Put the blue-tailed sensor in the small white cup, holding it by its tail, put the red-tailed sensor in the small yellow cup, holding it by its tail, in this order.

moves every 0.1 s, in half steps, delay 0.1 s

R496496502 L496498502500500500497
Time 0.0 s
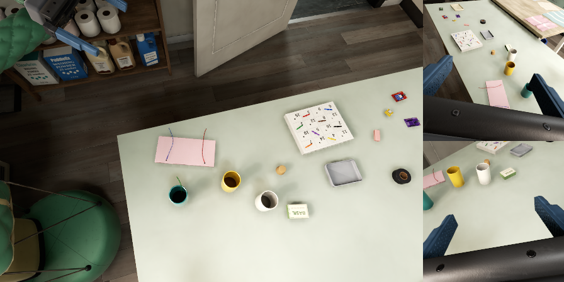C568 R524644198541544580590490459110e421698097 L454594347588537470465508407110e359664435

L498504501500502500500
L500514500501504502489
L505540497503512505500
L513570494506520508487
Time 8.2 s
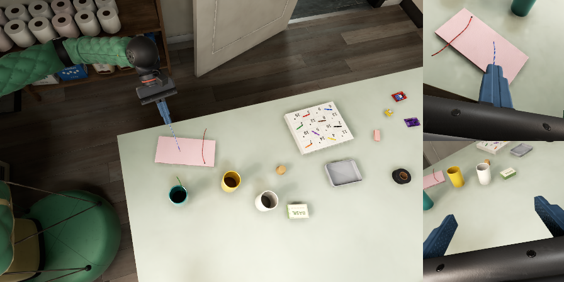C568 R523644199541544580590490459110e421698097 L474674334529570435409500459000e361696422

hold
hold
L502492499
L510484493502500499500
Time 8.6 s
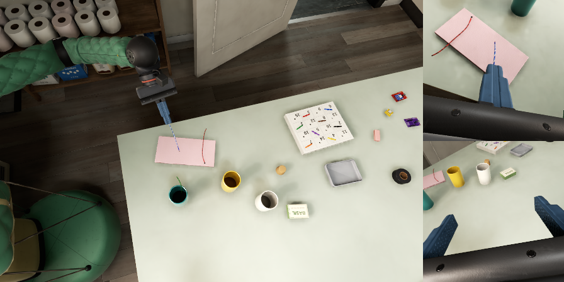C568 R523644199541544580590490459110e421698097 L474674334529570435409500459000e361696422

L527466483504500500500
L543448473505500502500
L557438466506498504500
L564440458509498505500e607462456
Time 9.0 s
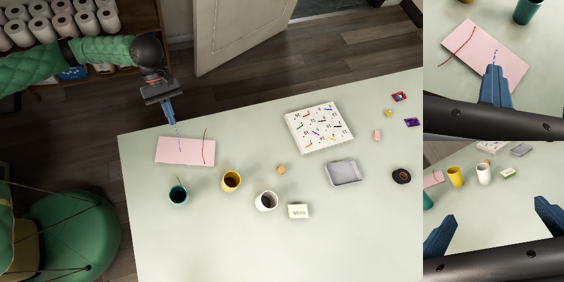C568 R524644199541544580590490459110e421698097 L483665329528572437409500459000e375690418

L572442455511500504500
L574450451512500503500
L576458451512500503500
L578466450513500505500
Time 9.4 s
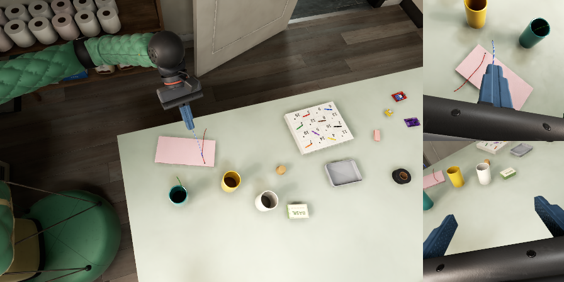C568 R524644199541544580591490459110e421698097 L496656320526578443409500459000e396680408

L582472448513500505500
L581476446513498505500
L581480446513498505500
L582482445513500505500
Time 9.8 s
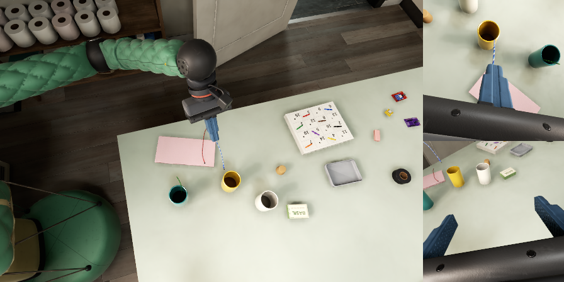C568 R524644198541544579590490459110e421698097 L514651309522584450409500459000e414668395

L585484446513500505500
L582488448514498502500e573450412
L582492448514498502500
L576498451512500503500
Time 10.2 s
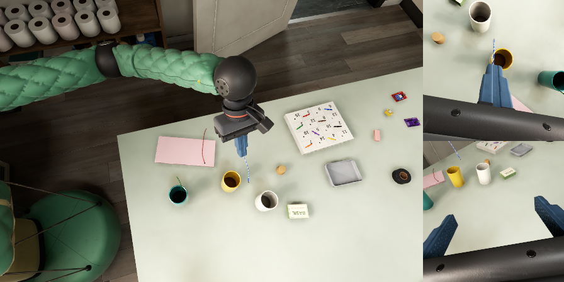C568 R523644199541544579590490459110e421698097 L532649297519589459409501459000e429657378

L560502463510500502500
L544506472507500501500
L526506485504498500500
L510502493
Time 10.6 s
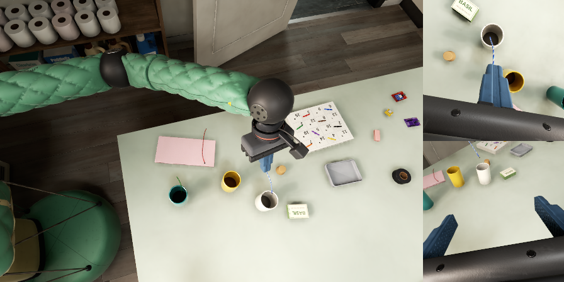C568 R523644198541544580590490459110e421697097 L544650289516592465408501460000e435650367

L502500499
hold
hold
hold
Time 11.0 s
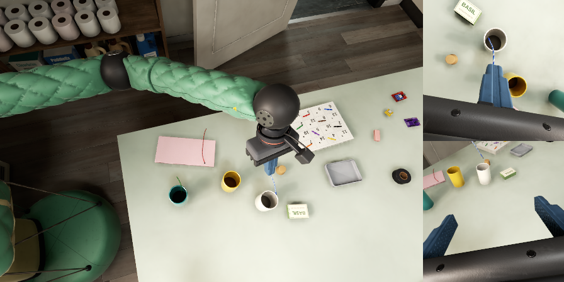C568 R523644198541544579590490459110e421697097 L545650289517592465409501459000e436650367

L498496501
hold
R498496501
hold
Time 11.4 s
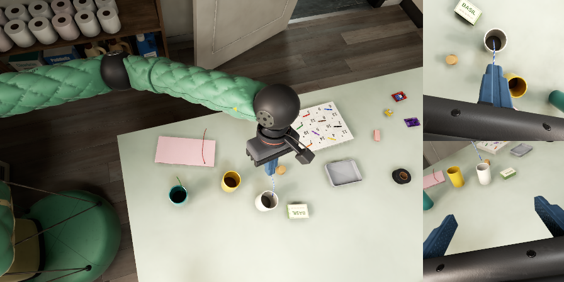C568 R523644199541544580590490459110e421697097 L545650289517592465409501459000e436650367

hold
hold
L496504500
L496514497
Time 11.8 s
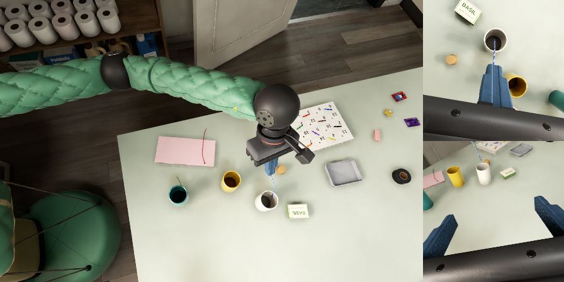C568 R524644198541544580591490459110e421697097 L545650289517592465409501459000e436651367

L498532496
L497548495
L497556493
L498554490
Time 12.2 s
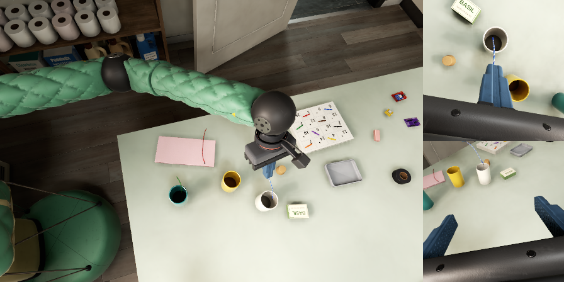C568 R524644198541544580590490459110e421697097 L545659287517592465409501459000e435656367

L499550489
L500544491e504530480
L500538491e505530478
L500534491
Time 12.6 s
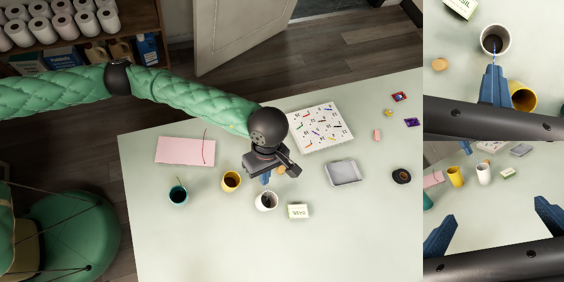C568 R524644198541544580590490459110e421698097 L545669285517592465409501459000e434662366

L501522493
L499512498
L497502499
hold
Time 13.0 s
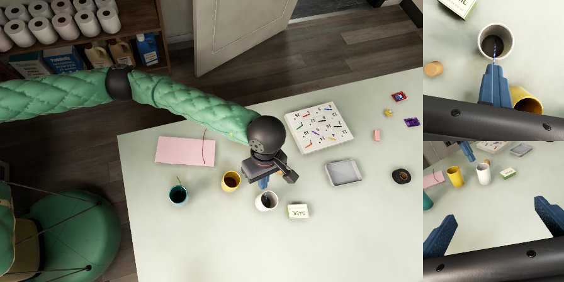C568 R524644198541544580590490459110e421698097 L546674284517592465409501459000e434664366

hold
L498496501
L498496501500500500520
hold
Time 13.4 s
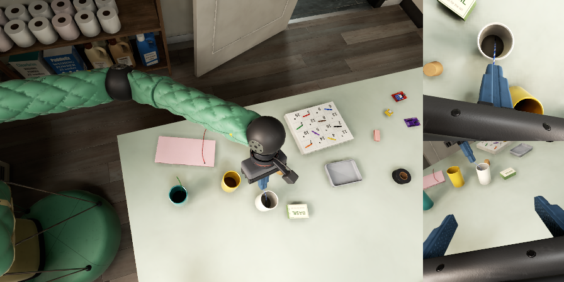C568 R524644198541544580590490459110e421698097 L546674284517592465409501459000e434664365

hold
hold
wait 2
L498488501
L496476502497502499500
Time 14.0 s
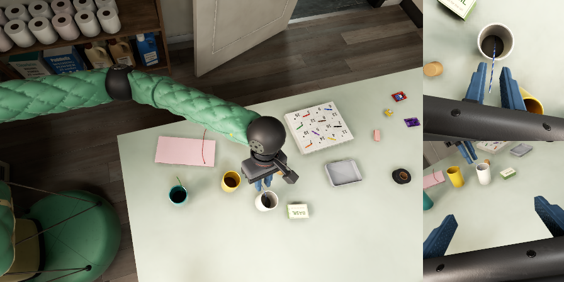C568 R524644198541544580590490459110e421698097 L546674284517592465409501459020e434663365

L490454507492504497500
L481440520487506495500
L462444542484506494500
L448466562482506495503
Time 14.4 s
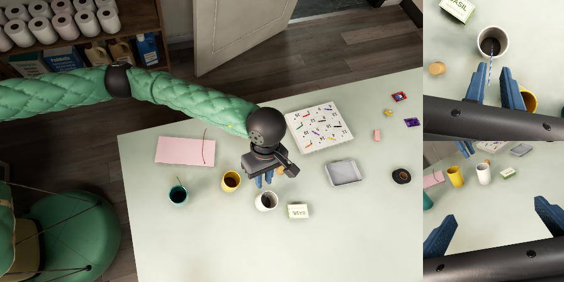C568 R524644198541544580591490459110e421698097 L544665286518589459408501462020e431663371

L437488577482508495500
L434500580482508495504e442558565
R498498501 L433510578483508497500
R498498501 L431512579483506497500
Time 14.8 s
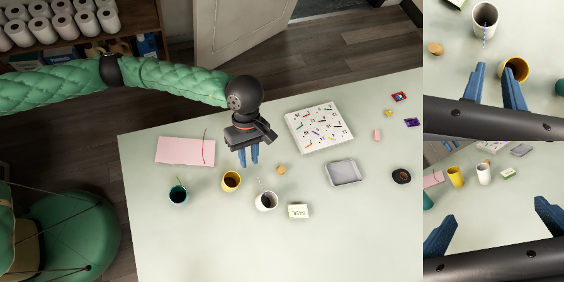C568 R523644198541544579590490459110e421698097 L531663302519583448406500466024e419673387

L431512579485506496500
L430510582484508494503
L434512580484508494500
L437520577485506496500
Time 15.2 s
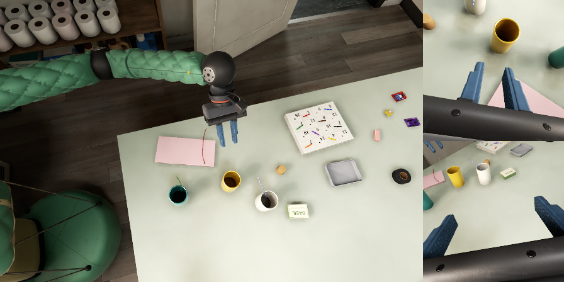C568 R523644199541544580591490459110e421698097 L517666318519576438404500471027e403683401

L440530569486506498500e432552534
L446538559486506498500e438554523
L457550545488506497500
L470554530492504497500
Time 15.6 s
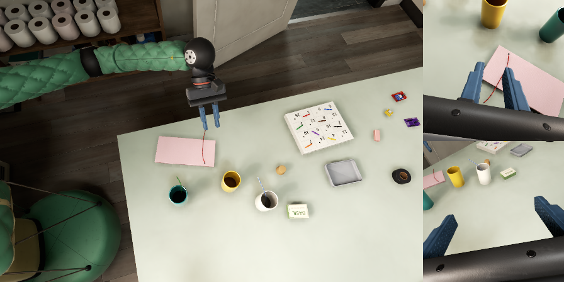C568 R524644198541544580590490459110e421698097 L505674333519568429403500475027e388693408

L481544516
L490526507
hold
hold
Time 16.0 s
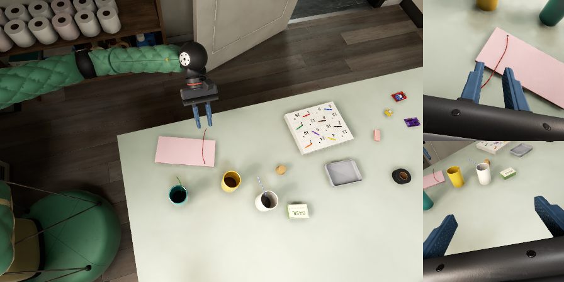C568 R524644198541544580591490459110e421698097 L503681335518567428403500475027e384697409

L496498502
hold
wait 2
L500508496497500499497
L502522490
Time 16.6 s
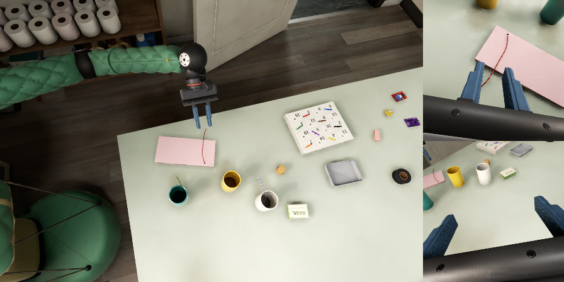C568 R524644199541544580590490459110e421698097 L503681335518567428403500475027e384697409

L500538487
L500542487500498500496
R496496502 L500540491
L498532496
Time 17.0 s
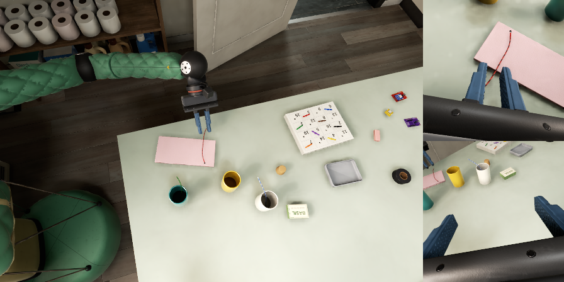C568 R524644198541544580590490459110e421698097 L504689332519566427403500475020e382701407

L497522499
L498512501
hold
hold
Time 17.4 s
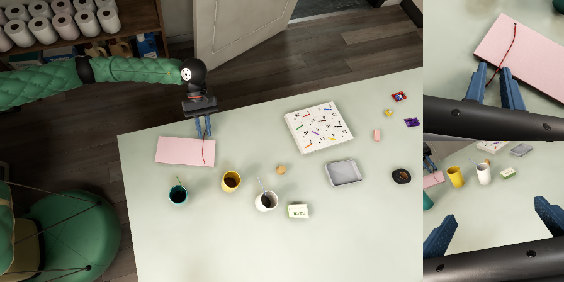C568 R523644198541544580590490459110e421698097 L504694332519566427403500475020e381703407

L498496501499500498480
hold
L496498502500500500500
hold
